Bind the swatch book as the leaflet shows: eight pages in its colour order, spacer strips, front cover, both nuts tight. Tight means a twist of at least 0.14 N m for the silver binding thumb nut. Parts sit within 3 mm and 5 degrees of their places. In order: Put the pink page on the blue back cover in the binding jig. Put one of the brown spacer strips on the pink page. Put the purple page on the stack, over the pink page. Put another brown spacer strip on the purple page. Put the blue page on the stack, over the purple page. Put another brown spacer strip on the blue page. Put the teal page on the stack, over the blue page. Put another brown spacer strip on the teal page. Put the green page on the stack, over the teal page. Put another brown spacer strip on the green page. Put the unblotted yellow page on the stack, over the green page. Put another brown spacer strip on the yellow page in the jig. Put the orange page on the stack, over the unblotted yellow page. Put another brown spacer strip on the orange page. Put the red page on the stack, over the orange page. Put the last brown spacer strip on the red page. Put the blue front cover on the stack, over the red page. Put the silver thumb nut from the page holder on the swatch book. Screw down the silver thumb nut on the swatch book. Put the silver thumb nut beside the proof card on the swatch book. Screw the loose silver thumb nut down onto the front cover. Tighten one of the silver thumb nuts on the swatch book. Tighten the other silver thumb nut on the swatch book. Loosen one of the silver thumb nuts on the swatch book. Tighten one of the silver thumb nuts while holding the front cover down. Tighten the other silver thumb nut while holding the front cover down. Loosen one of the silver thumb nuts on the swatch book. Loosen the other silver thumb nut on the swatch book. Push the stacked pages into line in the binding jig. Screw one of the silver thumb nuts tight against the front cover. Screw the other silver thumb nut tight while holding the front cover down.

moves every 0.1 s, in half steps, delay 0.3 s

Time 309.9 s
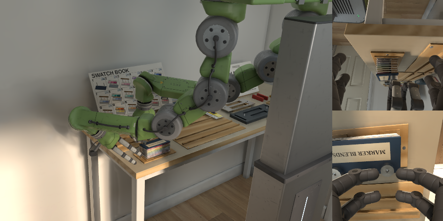C523 R479664557496600506419501441022t519481631i518519631m482519630r482482631e559599546 L465663535557570543440500580126t518572647i518428647m482429647r482571647e505611491

hold
R504502502500510500500
R504504502500520500500
R504502502500524500500
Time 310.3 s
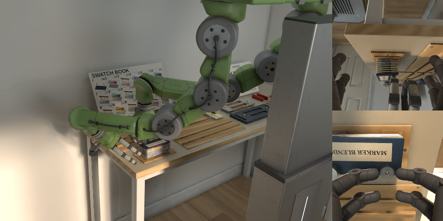C523 R479665556496600506422500437022t519481631i518519631m482519630r482482631e559599546 L465663535557570543440500580126t518572647i518428647m482429647r482571647e505611491

R504500502500522500500
R504500500
R503498499500504500500
R503498499
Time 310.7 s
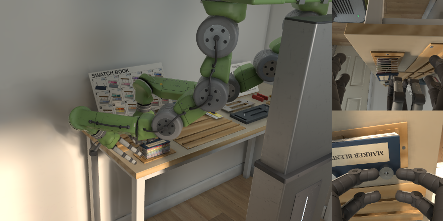C523 R479666557497600506414500448022t519481631i518519631m482519630r482482631e558599546 L465663535557570543440500580126t518572647i518428647m482429647r482571647e505611491

hold
hold
hold
R504498500499510502500
R506498501499520502500
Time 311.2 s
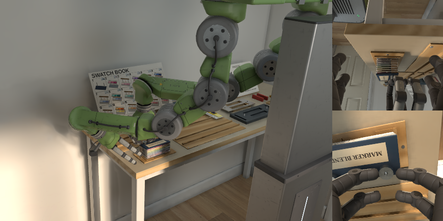C523 R479666557497600506412501452022t519481631i518519631m482519630r482482631e558598546 L465663535557570543440500580126t518572647i518428647m482429647r482571647e505611491

R506498501500522500500
R506498501500520500500
R504498500500514500500
R504498500502504501500
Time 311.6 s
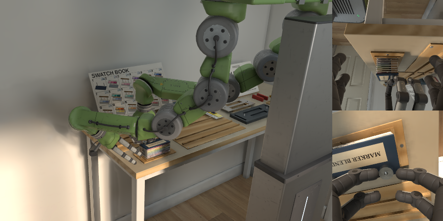C523 R480666557497600506408500460022t519481631i518519631m482519630r482482631e559599546 L465663535557570543440500580126t518572647i518428647m482429647r482571647e505611491

R501498498502490501500
R499500497500480500500
R499498497500478500500
R500498500500480500500
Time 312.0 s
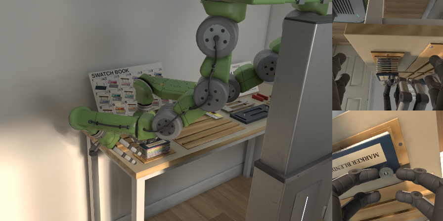C523 R480666557498600507406500466022t519481631i518519631m482519630r482482631e559599546 L465663535557570543440500580126t518572647i518428647m482429647r482571647e505611491

R501498498500486500500
R503498499t499500500
hold
hold
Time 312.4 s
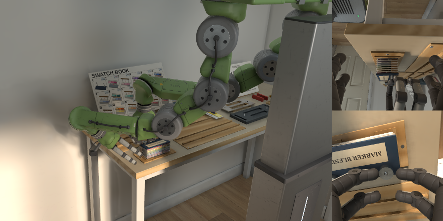C523 R479666557497600506412500452022t519481631i518519631m482519630r482482631e558599546 L465663535557570543440500580126t518572647i518428647m482429647r482571647e505611491

hold
hold
Rt501503500i500497500m500497500r500503500
R504498502t501505500i500495500m500495500r500505500
Ri500495500r500505500
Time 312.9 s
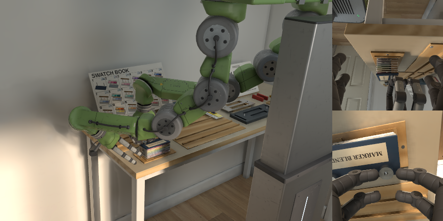C523 R479666557497600506413500451022t518481631i518519631m482519630r482482631e558599546 L465663535557570543440500580126t518572647i518428647m482429647r482571647e505611491

Rt500499500i500495500m500495500r500505500
Ri500500499m500495500r500505500
Rm500495500r500505500
Rm500495500r500505500
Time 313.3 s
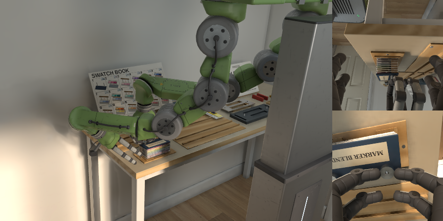C523 R479666557497600506413500451016t519484631i518516631m482515630r482485631e559599546 L465663535557570543440500580126t518572647i518428647m482429647r482571647e505611491

Rm500495500r500505500
Rm500495500r500505500
Rt500504498i500496498m500497498r500503498
Rt500511495i500487493m500489492r500511492
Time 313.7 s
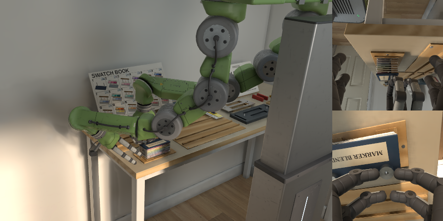C523 R479666557497600506413500451018t519482631i518516631m482510630r482491631e558599546 L465663535557570543440500580126t518572647i518428647m482429647r482571647e505611491

Rt500516492i500479488m500482486r500518486
Rt500515491i500478486m500480485r500520484
Rt500516491i500477486m500480486r500520485
Rt500516490
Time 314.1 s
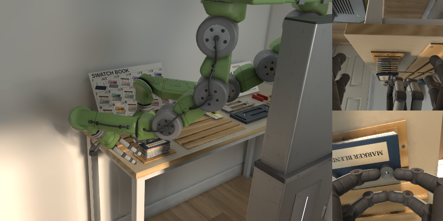C523 R479666557497600506413500451015t519484630i518515630m482506630r482494630e558599546 L465663535557570543440500580126t518572647i518428647m482429647r482571647e505611491

hold
hold
R505500498500510500500
R505500498500518500500
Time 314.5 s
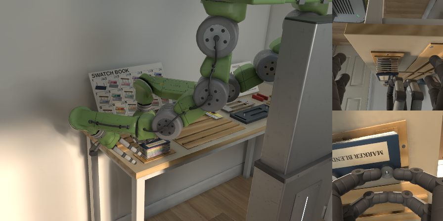C523 R479666557497600506413500451014t519485631i518515630m482505629r482495629e558599546 L465663535557570543440500580126t518572647i518428647m482429647r482571647e505611491

R505500498500520500500
R507500499500520500500
R505500498500520500500
R505500498500518500500
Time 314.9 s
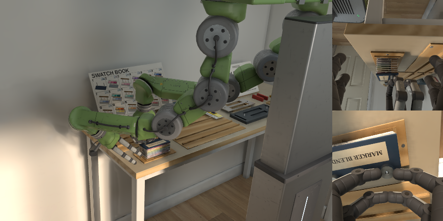C523 R480666557497600506410500457014t519485631i518515630m482505629r482495629e558599546 L465663535557570543440500580126t518572647i518428647m482429647r482571647e505611491

hold
hold
R501500498502494501500
R501500498502486501500
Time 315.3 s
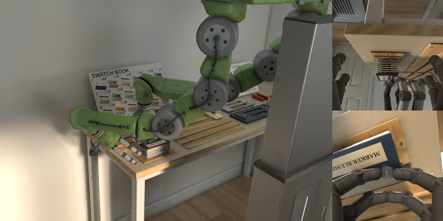C523 R480666558498600506405500469014t519485631i518515630m482505629r482495629e558599546 L465663535557570543440500580126t518572647i518428647m482429647r482571647e505611491

R499500497500482500500
R499500497500482500500
R501500498500482500500
R501500498499482502500
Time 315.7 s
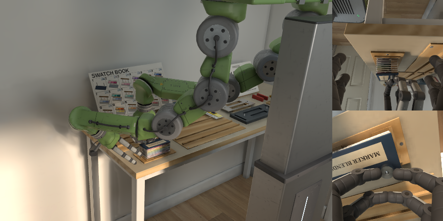C523 R480666558498600507406500465014t519485631i518515630m482505629r482495629e558599546 L465663535557570543440500580126t518572647i518428647m482429647r482571647e505611491

R501500498t499515491i501479487m500482488r500518487
R503500499502496501500t499515490i501478486m500481487r500519486
R503500499t499516489i501477485m500480486r500520485
Rt500516490i501477485
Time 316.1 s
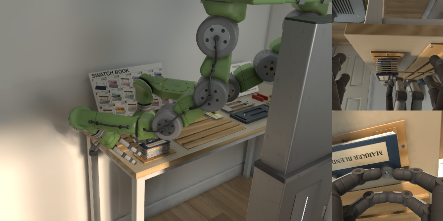C523 R480666557497600506412500453013t519485631i518515630m482505629r482495629e558599546 L465663535557570543440500580126t518572647i518428647m482429647r482571647e505611491

R503500499500502500500i501477485
R503500499500508500500
R504500500500516500500
R504500500500520500500
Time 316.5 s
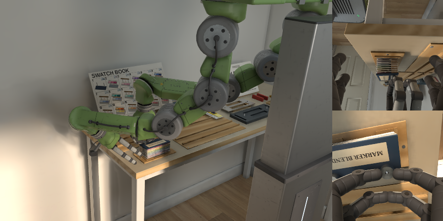C523 R480666557497600506413500451013t518486631i518515630m482505629r482495629e559599546 L465663535557570543440500580126t518572647i518428647m482429647r482571647e505611491

R504500500500520500500
R504500500500520500500
R504500500502518501500
hold
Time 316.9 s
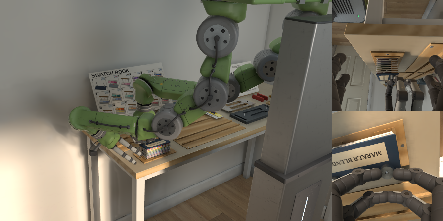C523 R480666557498600506408500460013t519485631i518515630m482505629r482495629e558599546 L465663535557570543440500580126t518572647i518428647m482429647r482571647e505611491

hold
R501500498500496500500
R501500498500488500500
R499500497500482500500
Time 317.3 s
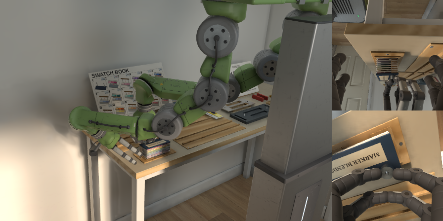C523 R480666558498600507405500469013t519485631i518515630m482505629r482495629e558599546 L465663535557570543440500580126t518572647i518428647m482429647r482571647e505611491

R499500497500480500500
R501500498499482502500
R501500498501484503500
R501500498502490501500
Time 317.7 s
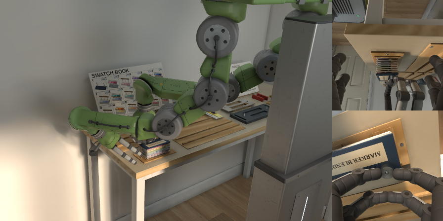C523 R480666557498600506408501462013t519485631i518514630m482505629r482495629e558599546 L465663535557570543440500580126t518572647i518428647m482429647r482571647e505611491

hold
hold
R503500499500508500500i501477485
R504500500500516500500i501477485
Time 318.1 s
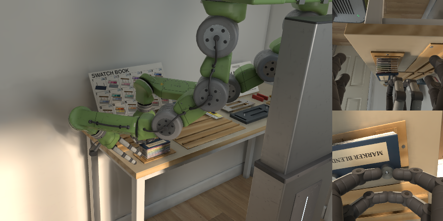C523 R480666557497600506412500452013t519486631i518514630m482505629r482495629e559599546 L465663535557570543440500580126t518572647i518428647m482429647r482571647e505611491

R504500500500518500500t499516489i501477485
R504500500500520500500i501477485
R504500500500520500500i501477485
R504500500502516501500i501477485
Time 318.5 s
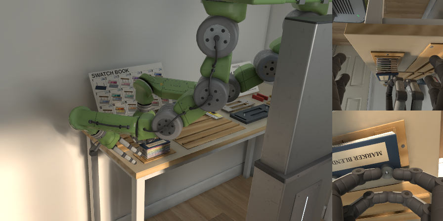C523 R480666557497600506410500457013t519486631i518514630m482505629r482495629e558599546 L465663535557570543440500580126t518572647i518428647m482429647r482571647e505611491

R504500502502510501500i501477485
Ri501477485
Ri501477485
Ri501477485
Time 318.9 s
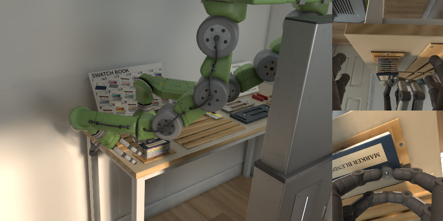C523 R480666557498600507405500468013t518486631i518515630m482505629r482495629e558599546 L465663535557570543440500580126t518572647i518428647m482429647r482571647e505611491

R503498499500500500500i501477485
Ri501477485
hold
hold
Rt500514492i501480488m500483489r500518488
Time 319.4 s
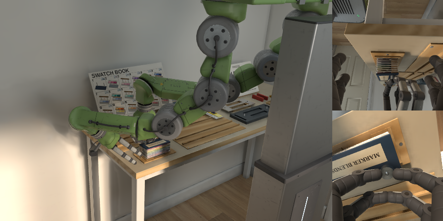C523 R480666557498600507405500469013t518486631i518515631m482505629r482495629e559599546 L465663535557570543440500580126t518572647i518428647m482429647r482571647e505611491

Rt500506497i501491496m500492496r500508496
Rt500499500i500499500m500501500r500499500
Ri500501500m500502500r500498500
Rt500498500i500502500m500503500r500497500
Rt500498499i500503499m500503499r500497499
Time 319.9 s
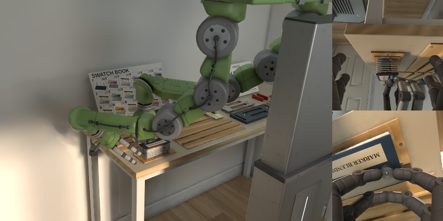C523 R480665557498600507405500469013t518486631i518515631m482505629r482495629e559599546 L465663535557570543440500580126t518572647i518428647m482429647r482571647e505611491

Rt500496500i500505500m500505500r500495500
Rt500494500i500506500m500510501r500490501
Rt500498500i500504500m500510501r500491501
Rt500501500i500500499m500507501
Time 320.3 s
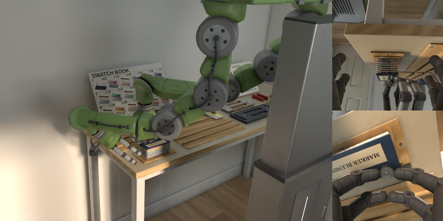C523 R480666557498600507405500470018t518483631i518517630m482509629r482491629e559599546 L465663535557570543440500580126t518572647i518428647m482429647r482571647e505611491

Ri500498500
hold
hold
R501490498500490500500i500499500
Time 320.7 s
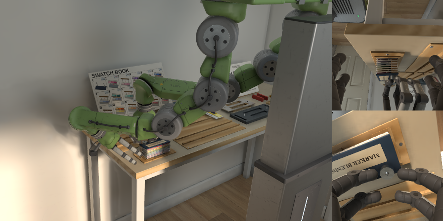C523 R480666557498600507405501470024t518481631i518520630m482518630r482482630e559599546 L465663535557570543440500580126t518572647i518428647m482429647r482571647e505611491

R501482498500474500500
R507484504499456502500
R518490514499442502500
R549496535500426500500
R572498552500412500500
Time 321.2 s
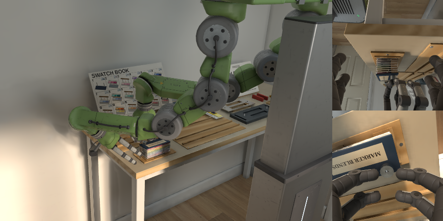C523 R480664557498600506408501461022t518481631i518519631m482519630r482482630e559599546 L465663535557570543440500580126t518572647i518428647m482429647r482571647e505611491

R563500540500406500500
R535498516503408499500
R513500498503418499500
R503502490501432498500
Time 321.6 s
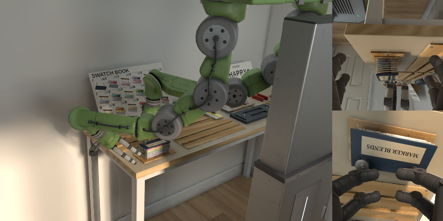C523 R489663564494600504441499419022t518481631i518519631m482519630r482482630e569605549 L465663535557570543440500580126t518572647i518428647m482429647r482571647e505611491

R500508491501450498500
R503512495500466500500
R504508497500482500500
R504502500500494500500
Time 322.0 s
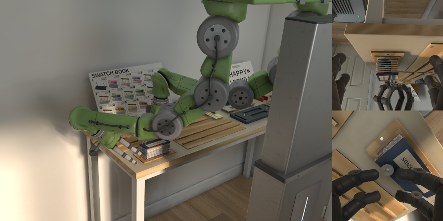C523 R493663565493600500499500400022t518481631i518519631m482519630r482482630e573606550 L465663535557570543440500580126t518572647i518428647m482429647r482571647e504611491

hold
hold
R503500499
R503502499
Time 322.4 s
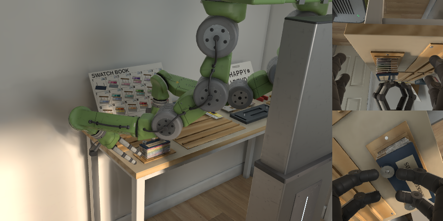C523 R493665564493600499516500401022t518481631i518519631m482519630r482482630e573606549 L465663535557570543440500580126t518572647i518428647m482429647r482571647e505611491

R503504499
R503504499
hold
hold
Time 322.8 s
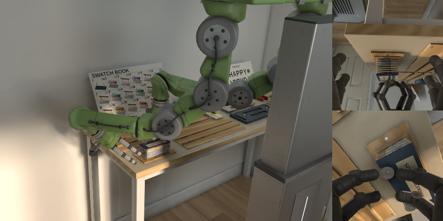C523 R493665564493600499515500401022t518481631i518519631m482519630r482482630e573606549 L465663535557570543440500580126t518572647i518428647m482429647r482571647e505611491

R503498499
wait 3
Rt500503499i500497500m500498500r500503500
R501498498t500505499i500495500m500495500r500505500
Ri500495500
Rt500499500i500495500m500495500r500505500
Ri500500499m500495500r500505500
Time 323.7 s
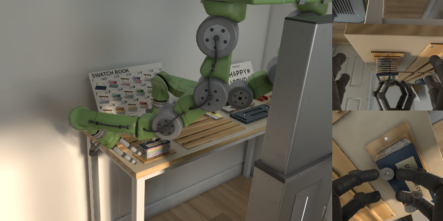C523 R493666564493600499515500401021t518482631i518519631m482519630r482482630e573607549 L465663535557570543440500580126t518572647i518428647m482429647r482571647e505611491

Ri500500499m500495500r500505500
Rm500495500r500505500
Rm500495500r500505500
Rm500495500r500505500
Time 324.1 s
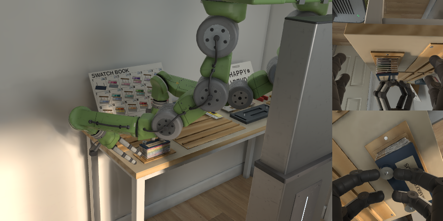C523 R493666564493600499515500401017t518482631i518515631m482513630r482488630e573606549 L465663535557570543440500580126t518572647i518428647m482429647r482571647e505611491

Rt500502500i500499500m500499500r500501500
Rt500508497i500491496m500492495r500508495
Rt500513493i500482490m500485488r500515488
Rt500516490i500478486m500480484r500520484
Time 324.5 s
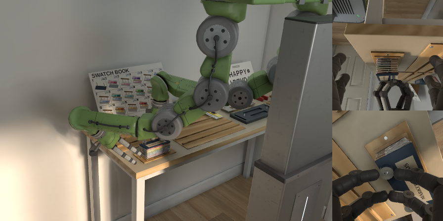C523 R493666564493600499515500401018t518482631i518516630m482507631r482493631e573606549 L465663535557570543440500580126t518572647i518428647m482429647r482571647e505611491

hold
Rt501516491i500477486m500479485r500521485
Ri500477485m500480486r500520486
hold
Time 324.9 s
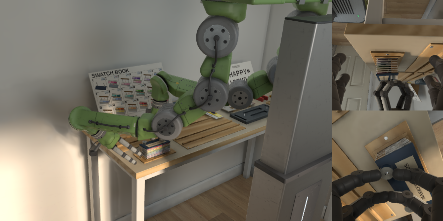C523 R493666564493600499515500401014t518485630i518514630m482506629r482495629e573606549 L465663535557570543440500580126t518572647i518428647m482429647r482571647e505611491

Rt500516490
R504500502500510500500
R504500502500520500500
R503500504500530500500
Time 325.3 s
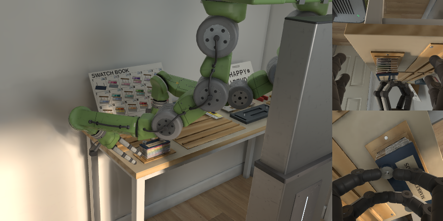C523 R493666564493600499515500401014t519485631i518515631m482505629r482495629e573606549 L465663535557570543440500580126t518572647i518428647m482429647r482571647e505611491

R503500506500540500500
R503500506499544502500
R504500505499544502500
R504500505500544500500
